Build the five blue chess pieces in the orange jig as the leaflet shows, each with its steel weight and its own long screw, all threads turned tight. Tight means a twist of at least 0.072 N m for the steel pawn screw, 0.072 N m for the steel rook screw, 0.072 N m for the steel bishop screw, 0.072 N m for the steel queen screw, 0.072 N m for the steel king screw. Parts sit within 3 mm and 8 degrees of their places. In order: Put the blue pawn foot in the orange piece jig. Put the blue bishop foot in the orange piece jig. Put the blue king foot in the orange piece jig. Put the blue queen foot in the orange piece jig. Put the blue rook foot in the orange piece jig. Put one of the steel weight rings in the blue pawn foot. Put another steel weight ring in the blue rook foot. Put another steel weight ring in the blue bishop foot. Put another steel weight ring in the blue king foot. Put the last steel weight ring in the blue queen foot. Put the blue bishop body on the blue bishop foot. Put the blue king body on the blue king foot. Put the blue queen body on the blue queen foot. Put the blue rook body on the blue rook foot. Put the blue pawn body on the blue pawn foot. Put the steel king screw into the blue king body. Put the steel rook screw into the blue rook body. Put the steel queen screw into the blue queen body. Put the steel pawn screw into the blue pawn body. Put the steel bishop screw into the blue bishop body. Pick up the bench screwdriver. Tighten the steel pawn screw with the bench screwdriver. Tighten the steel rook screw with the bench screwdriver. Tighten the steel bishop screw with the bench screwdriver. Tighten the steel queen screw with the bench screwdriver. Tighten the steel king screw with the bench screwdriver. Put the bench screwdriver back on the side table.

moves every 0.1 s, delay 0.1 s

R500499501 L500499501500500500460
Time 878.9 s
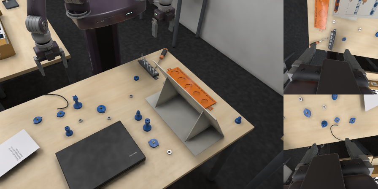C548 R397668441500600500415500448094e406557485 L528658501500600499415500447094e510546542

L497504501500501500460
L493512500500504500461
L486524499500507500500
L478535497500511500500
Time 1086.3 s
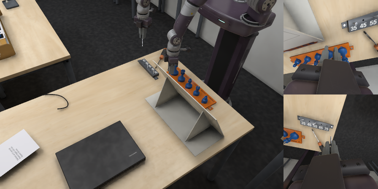C548 R501688540500600500417500556008e538574559 L536713488501600499493501600018e572596496

L455504532501502501500
L461504528
L469505522
L481507514
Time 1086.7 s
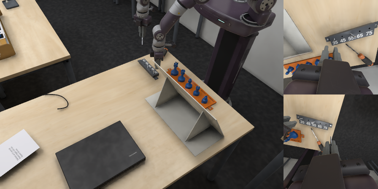C548 R500687541500600500417500556008e538574560 L520715500501600500494500600018e567606504

L492509506500501501500
L498506502
L500502500
hold
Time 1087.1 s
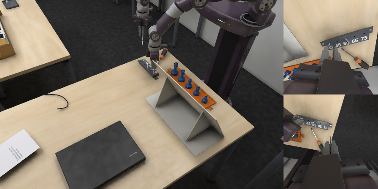C548 R500687541500600500417500556008e538574560 L517718502501600500495500600018e566611506

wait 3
L502499499
L502499498
hold
hold
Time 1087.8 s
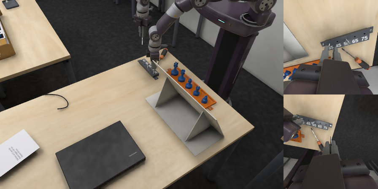C548 R500687541500600500417500556008e538574560 L517718501500600500495500600018e566611505

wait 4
L502505498
L502512496
L502515497
L501514499
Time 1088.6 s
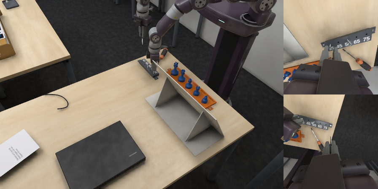C548 R500687541500600500417500556008e538574560 L518722500501600500495500600018e566615505

L501508500500500501500
L501502500
hold
hold
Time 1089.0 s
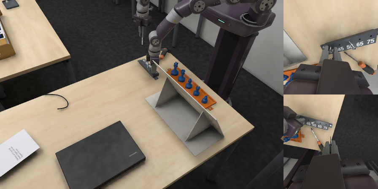C548 R500687541500600500417500556008e538574560 L518725500500600500495500600018e566617504

L501499500500500500482
hold
hold
hold
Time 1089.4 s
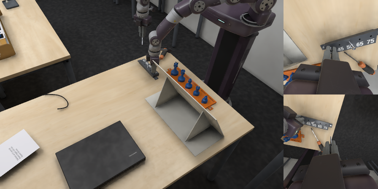C548 R500687541500600500417500556008e538574560 L518725500500600500495500600008e566617505

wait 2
L501489500
R502499499 L502480499
R508499494 L505472498
R516499488 L510472494
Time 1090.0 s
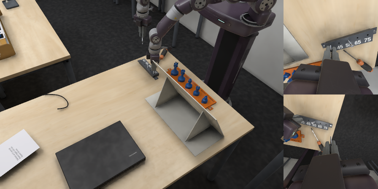C548 R501687540500600500417500556008e539574559 L518718500500600500495500600008e567610504

R527500478500501500500 L519478485
R536501470500502500500 L531488476501501499500
R541501466 L539493469501502500500
R542501465499502500500 L543494466
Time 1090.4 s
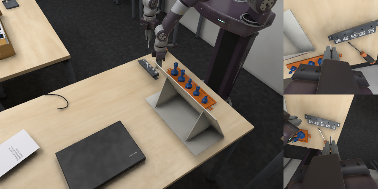C548 R514688529499600501418499557008e546572551 L529712491499600501497499600008e570598498

R543502465499502499500 L545495465499501499500
R543502465499502499500 L545495465499502499500
R542502465 L545495466
R541502465500502499500 L544495466500501499500
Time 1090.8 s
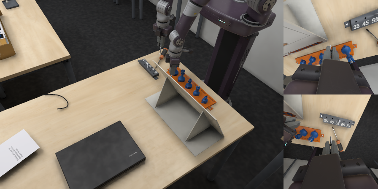C548 R531689514499600501419499559008e556572542 L547710477499600500499500600008e577590488

R542502465 L545495465500501499500
R542502465499502500500 L545495465500502499500
R542501466 L545495466
R540501467499502499500e515503490 L544495466499501499500e521491469
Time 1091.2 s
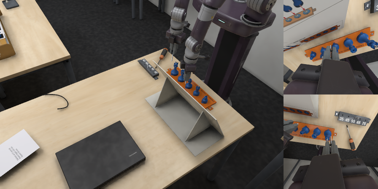C548 R548690499499600501421499561008e566574533 L565708462499600501501499600008e587585475

R534501472 L544495466499501499500
R527503478 L542495467500502500500
R517505486 L536496472
R508506494499501500500 L529498478499501499500
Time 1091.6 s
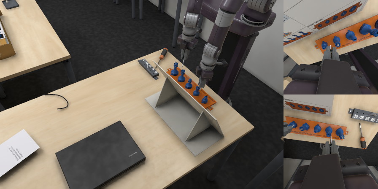C548 R560692489500600501422499562008e573578527 L582706448499600501503499600008e597582463

R502504499 L518502487
L509505494
L503504498
hold
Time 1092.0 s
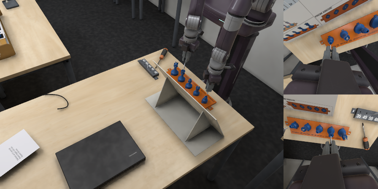C548 R560693489500600500422500563008e574579527 L587708444500600500503500600008e600583460

hold
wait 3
R500499502 L499498502
hold
R500499502 L500499502
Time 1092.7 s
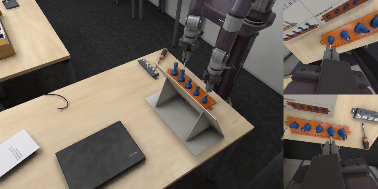C548 R560693489500600500422500563008e574578527 L587708444500600500503500600008e600583460

hold
hold
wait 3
R500504502 L500504501502500500500
R500508502 L500509501504500500500
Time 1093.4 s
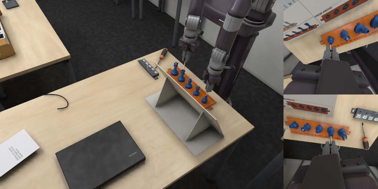C548 R560693489500600500422500563008e573579527 L587708445500600500504500600008e599584459

R500509501 L500509501
R500507500 L500507501501500500500
R500506501 L500506501
R500505502 L501505502
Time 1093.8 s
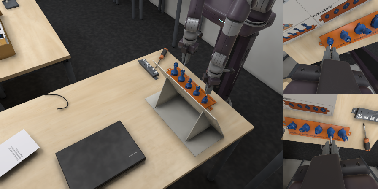C548 R560697489500600500422500563008e573582525 L587712444500600504504496600008e599588458

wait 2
L500499501
hold
R500500501
R500507501
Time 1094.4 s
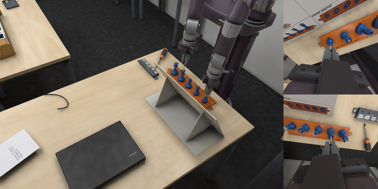C548 R560698489500600500422500563008e573582525 L587714445500600504503496600008e599588458

R500514501
R500521501
R500523501
R501521502
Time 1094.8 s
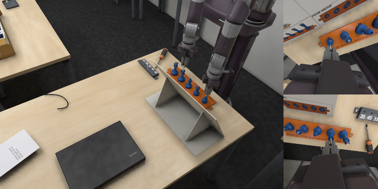C548 R560705489500600501422500563008e572589523 L587714445500600504503496600008e599588458

R501516501
R500511501
R500507501
hold
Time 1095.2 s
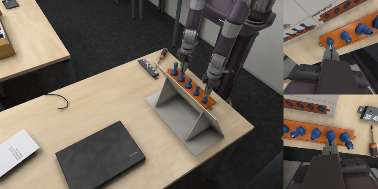C548 R560711489500600500422500563008e571594521 L587714445500600504503496600008e599588458

hold
R500500501
hold
R500500501500500500510
hold
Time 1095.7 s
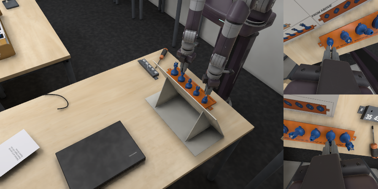C548 R560712489500600500422500563009e571594521 L587714445500600504503496600008e599588458

hold
hold
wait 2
L500505501
L500511501
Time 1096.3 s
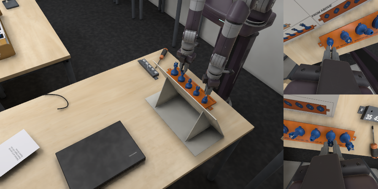C548 R560712489500600500422500563018e571594521 L587714445500600504503496600008e599589457

L501513501
L500511501
L500508501
L500505501
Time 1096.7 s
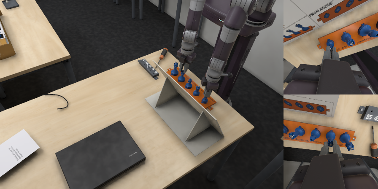C548 R560712489500600500422500563018e571594521 L587720445500600504503496600008e598594456

L500502501
hold
hold
L501499501501500500510
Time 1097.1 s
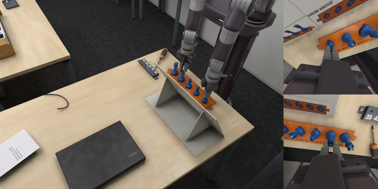C548 R560712489500600500422500563018e571594521 L587720445500600504503496600008e597595456

hold
hold
hold
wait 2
R499493502 L500490501499500500500
